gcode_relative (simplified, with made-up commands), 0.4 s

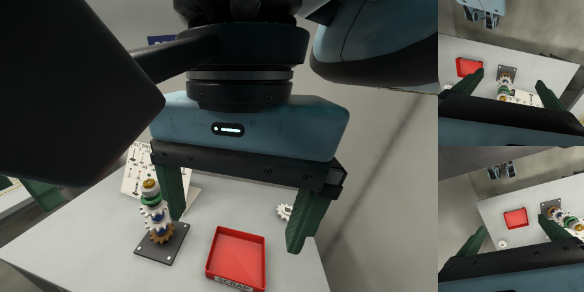R 296 42 1219, 0 0 -100, 0 100 0, 110. L 270 337 1204, 0 0 -100, 0 100 0, 110. Base. Head 16 27. Camera 197 25 1354, 86 25 -45, 28 -96 0

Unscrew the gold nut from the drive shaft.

M100 (base) -3.3 64.4 2.9
